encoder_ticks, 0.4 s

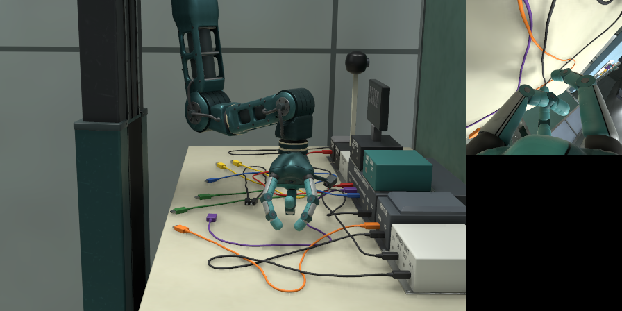R joints 38 3 105 -1 -107 52, 325 -291 50, 0 -66 -76, -1 -76 66, 32, tips 0 30 107, 19 11 152, -19 11 152. Torso joints 780. Base. Camera 393 -1528 480, -14 96 -23, 99 14 1
2484,2080,3238,2041,835,2637,32,0,30,107,19,11,152,-19,11,152,780,0,0,2048

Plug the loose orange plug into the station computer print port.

2483,2076,3240,2042,834,2990,33,0,30,106,19,11,152,-19,11,152,780,0,0,2048
